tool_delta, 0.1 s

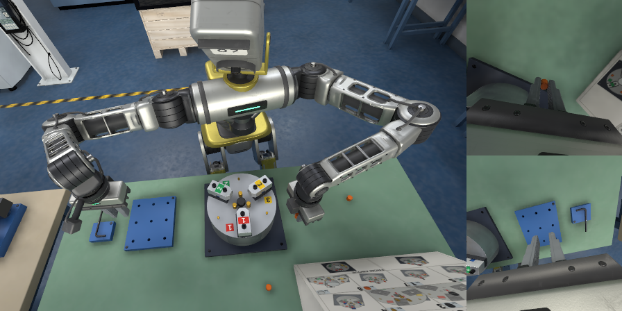R -334 576 243, -1 100 0, -100 -1 -6, 20. L 157 691 271, 0 100 0, 32 0 -95, 15. Base. Camera 757, -5 81 58, 100 6 0

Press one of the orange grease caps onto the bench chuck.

R500500500 L469491464500500500485 B500500500
